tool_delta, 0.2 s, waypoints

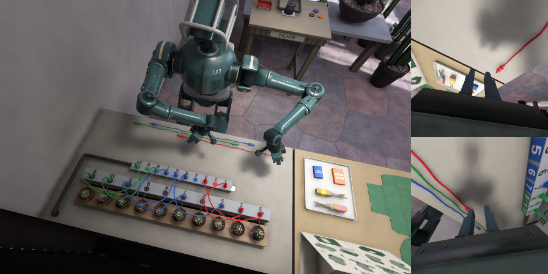R -22 1030 568, -46 89 5, -40 -16 -91, 22. L 436 1005 444, 42 89 -15, 1 16 99, 22. Base. Camera 1919, 5 87 49, 100 -6 0

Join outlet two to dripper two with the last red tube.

R477483521501485489500 L485531525499484511500 B500500500
